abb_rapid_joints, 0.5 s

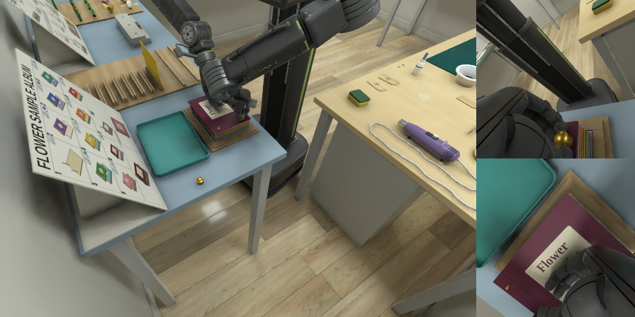R joints 83 11 -113 98 -120 29 27, 448 166 885, 22 95 -22, -5 -21 -98, 18, tips 13 24 105, 20 55 105, 5 54 105, -8 34 56, -18 33 50. L joints 94 44 -124 87 129 -79 -130, 426 243 861, 0 -1 -100, 92 39 0, 13, tips 12 -27 105, 21 -54 105, 5 -51 105, -8 -34 55, -18 -33 50. Torso joints 729. Base. Camera 836 664 1368, -44 -46 -77, -73 68 1
T_ROB_R: MoveAbsJ [82.9,11.1,-113.3,97.8,-120.1,28.5,27.1], vmax, fine, tool0;
T_ROB_R: g_MoveTo 17.9;
T_ROB_R: Set_thumb [12.6,24.0,104.8];
T_ROB_R: Set_index [19.7,54.8,105.4];
T_ROB_R: Set_middle [5.3,54.2,105.3];
T_ROB_R: Set_ring [-8.4,33.9,55.9];
T_ROB_R: Set_little [-17.5,33.1,49.7];
T_ROB_L: MoveAbsJ [93.9,44.4,-124.4,86.6,128.6,-79.1,-129.7], vmax, fine, tool0;
T_ROB_L: g_MoveTo 13.0;
T_ROB_L: Set_thumb [12.1,-26.7,104.7];
T_ROB_L: Set_index [20.6,-53.5,105.4];
T_ROB_L: Set_middle [5.0,-51.0,105.0];
T_ROB_L: Set_ring [-8.3,-33.9,55.2];
T_ROB_L: Set_little [-17.9,-32.7,49.7];
Set_torso [728.6];
Set_base [0.0,0.0,0.0];

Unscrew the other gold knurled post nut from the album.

T_ROB_R: MoveAbsJ [82.0,11.4,-113.3,97.5,-121.5,27.9,27.4], vmax, fine, tool0;
T_ROB_R: g_MoveTo 22.6;
T_ROB_R: Set_thumb [12.7,24.2,104.8];
T_ROB_R: Set_index [19.6,54.7,104.7];
T_ROB_R: Set_middle [5.3,63.8,106.3];
T_ROB_R: Set_ring [-8.4,34.0,56.0];
T_ROB_R: Set_little [-18.1,33.3,49.5];
T_ROB_L: MoveAbsJ [95.5,63.5,-125.6,102.1,129.4,-45.2,-82.5], vmax, fine, tool0;
T_ROB_L: g_MoveTo 0.0;
T_ROB_L: Set_thumb [14.1,-41.1,100.5];
T_ROB_L: Set_index [19.2,-46.3,103.2];
T_ROB_L: Set_middle [5.0,-44.9,102.8];
T_ROB_L: Set_ring [-8.3,-33.9,52.2];
T_ROB_L: Set_little [-17.4,-32.7,47.6];
